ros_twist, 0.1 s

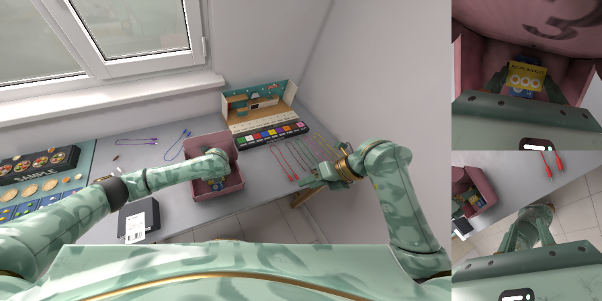R 316 -278 169, 7 38 -92, 2 -92 -38, 40. L 405 46 45, 25 6 -97, 28 -96 1, 74. Base. Head 0 54. Camera 111 0 652, 58 0 -81, 0 -100 0

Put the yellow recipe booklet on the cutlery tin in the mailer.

right_twist: {linear: {x: 0.000, y: 0.000, z: 0.000}, angular: {x: 0.00, y: 0.00, z: 0.00}}
right_gripper: {position: 0.040}
left_twist: {linear: {x: -0.003, y: -0.003, z: 0.010}, angular: {x: 0.00, y: 0.00, z: 0.00}}
left_gripper: {position: 0.087}
cmd_vel: {linear: {x: 0.000, y: 0.000}, angular: {z: 0.00}}
head: {pan: 0.00, tilt: 0.00}
